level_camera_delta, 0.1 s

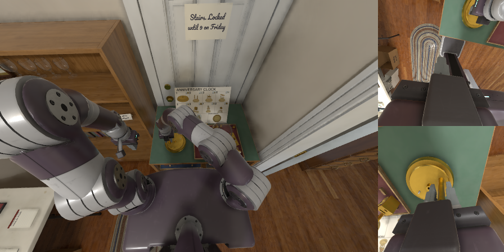R -155 817 400, 0 100 1, -100 0 -6, 27. L -277 576 248, 0 100 1, 100 0 4, 0. Base. Camera 900, -1 84 54, 100 1 0

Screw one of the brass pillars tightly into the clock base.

R500500500500500500500 L500500500 B500500500
